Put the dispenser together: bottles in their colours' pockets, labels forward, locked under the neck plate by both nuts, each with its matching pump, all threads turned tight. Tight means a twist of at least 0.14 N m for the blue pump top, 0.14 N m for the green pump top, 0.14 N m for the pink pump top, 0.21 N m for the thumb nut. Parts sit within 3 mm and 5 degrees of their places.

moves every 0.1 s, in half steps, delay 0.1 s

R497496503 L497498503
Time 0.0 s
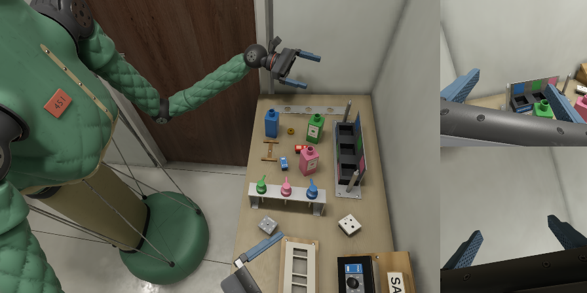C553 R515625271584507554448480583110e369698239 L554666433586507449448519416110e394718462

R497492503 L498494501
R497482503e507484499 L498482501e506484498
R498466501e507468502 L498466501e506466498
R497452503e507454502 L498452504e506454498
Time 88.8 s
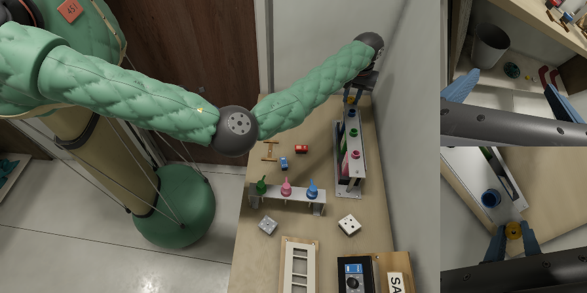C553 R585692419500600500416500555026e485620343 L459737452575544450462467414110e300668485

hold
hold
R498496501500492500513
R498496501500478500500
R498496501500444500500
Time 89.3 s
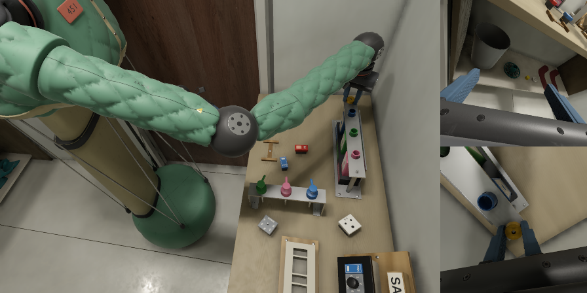C553 R585692419500600500418500558027e485621343 L459737452575544450462467414110e300668485

R497496500500412500500e510480502
R496496498500396500500
R496496498500392500500
R497496500500390500500e512478506
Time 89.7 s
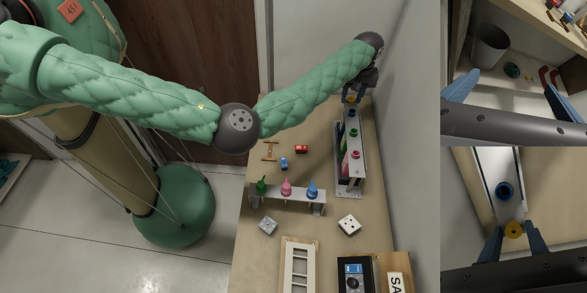C553 R585692419500600500400500508039e487618342 L459737452575544450462467414110e300668485

R498496501500394500500
R498496501500392500500
R497498500501392502500e511482507
R497496500501394502500
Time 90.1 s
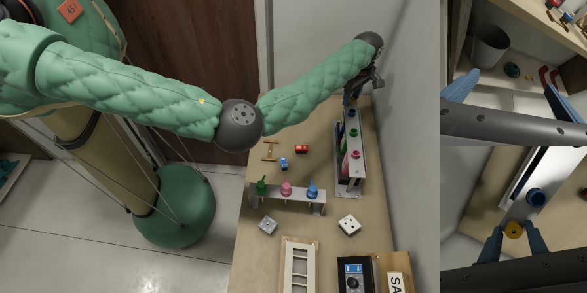C553 R585692419500600499424500435039e488614341 L459737452575544450462467414110e300668485

R499496498500392500500
R497496500500390500500e508484509
R497494500500392500500
R497496500500392500500
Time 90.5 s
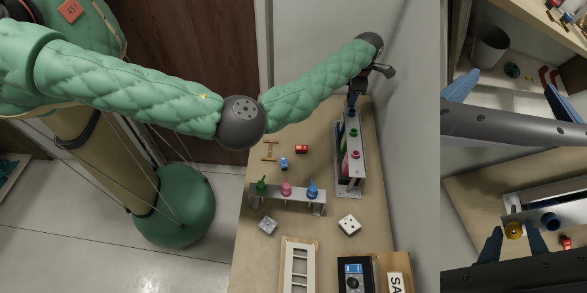C553 R585692419500600500491500400039e490610340 L459737452575544450462467414110e300668485

R497498500500392500500e508486509
R497496500500394500500
R500494500500392500500
R497498500501390502500e507488512
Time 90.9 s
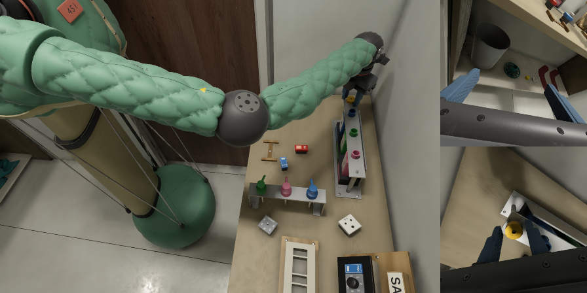C553 R585691419500600500562500422039e491606339 L459737452575544450462467414110e300668485

R497498500501390502500
R497496500500392500500
R497496500500394500500e506490511
R497494500500390500500
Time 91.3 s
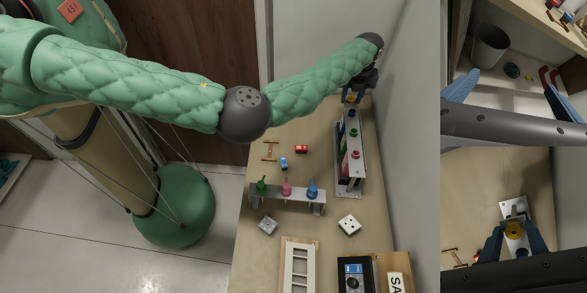C553 R585692419499600500599501488039e492604340 L459737452575544450462467414110e300668485

R497496500500394500500
R498498501502392499500e504492512
R499498498502400499500
R499496498500434500500
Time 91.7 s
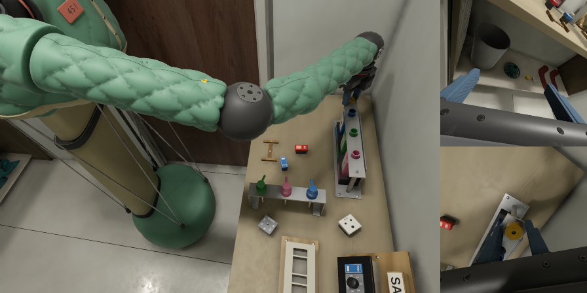C553 R585692419500600500579500561039e493602339 L459737452575544450462467414110e300668485

hold
hold
hold
R497496500500508500482
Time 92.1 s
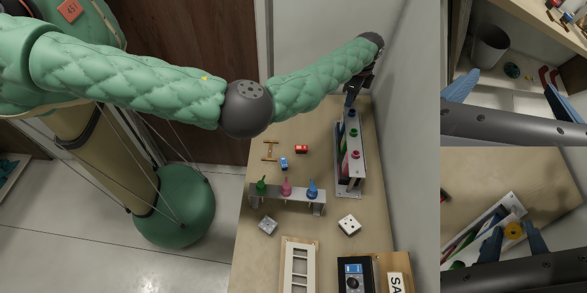C553 R585692419499600500559500581039e493601340 L459737452575544450462467414110e300668485

R497496500500522500500
R497496500499556498500
R497496500499590498500e499512511
R497496500500606500500
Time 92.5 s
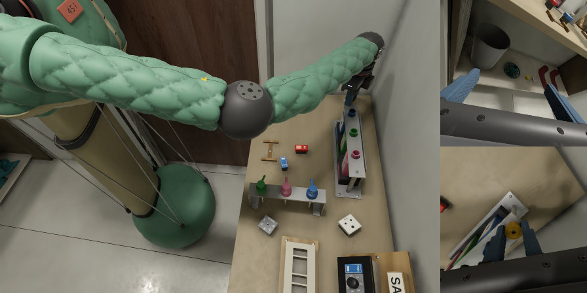C553 R585692419500600500573500568027e493602340 L459737452575544450462467414110e300668485

R498496501502612499500e499512511
R498496501500614500500
R497496500500612500490
R497496500500612500500e497514513
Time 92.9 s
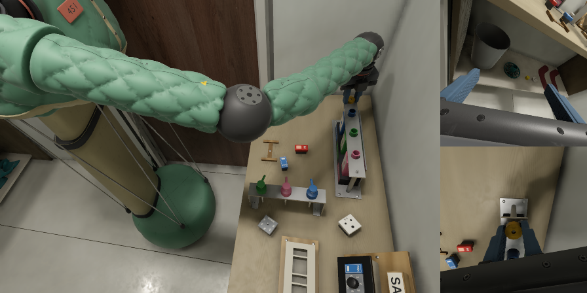C553 R585692419500600500600500497026e492603339 L459737452575544450462467414110e300668485

R497496500500614500500
R497496500500612500500
R497496500500612500500e497516513
R497496500500612500500
